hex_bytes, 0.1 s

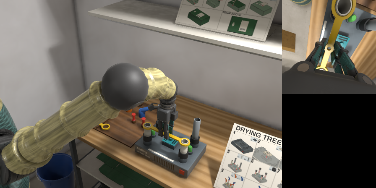R 112 808 940, 1 100 0, 58 -1 82, 24. Camera 988, 0 54 84, 100 0 0

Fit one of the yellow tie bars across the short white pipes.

80C7F687F800800800D5D
